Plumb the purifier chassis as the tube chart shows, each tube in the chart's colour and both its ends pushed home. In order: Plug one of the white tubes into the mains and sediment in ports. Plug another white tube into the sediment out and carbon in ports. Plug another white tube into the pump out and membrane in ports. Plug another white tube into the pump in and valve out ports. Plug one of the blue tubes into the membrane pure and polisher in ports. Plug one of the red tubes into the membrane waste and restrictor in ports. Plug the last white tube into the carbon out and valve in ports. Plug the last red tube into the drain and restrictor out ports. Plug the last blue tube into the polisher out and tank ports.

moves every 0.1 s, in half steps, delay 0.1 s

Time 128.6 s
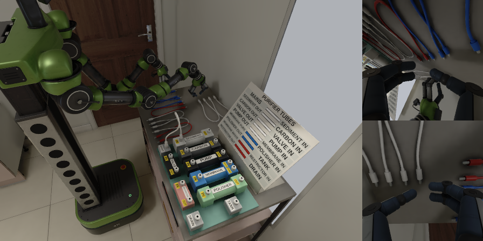C544 R533716527502600500408502460019t500482628i512518630m488518630e456666458 L484700531540580454536532588025t500522630i512479631m488479631e392703516

R513554477
R504544486
R502534493
R499526496
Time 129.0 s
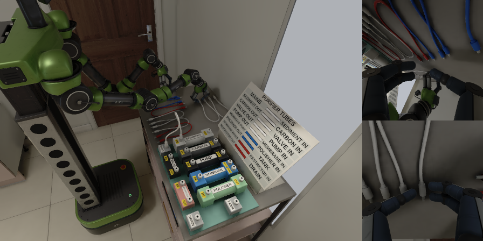C544 R536725524502600500408502460022t500480630i512519631m488519631e456667456 L484699531540580454536532588025t500522630i512479631m488479631e392703516

R500516497
R499508498
hold
hold
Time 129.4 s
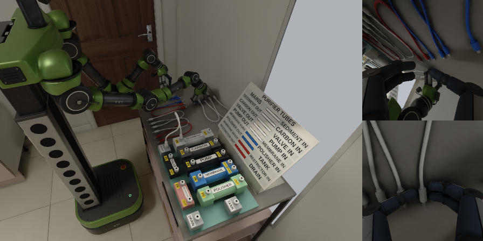C544 R536727524502600500408502460021t500481629i512519631m488519631e457667456 L483699531540580454537532588025t500522630i512479631m488479631e392703516

hold
Rt500503501i500496500m500496500 L500498497
Rt500504501i500495500m500495500 L503498495
Rt500504501i500495500m500495500 L507498492
Rt500505500i500495500m500495500 L510498490
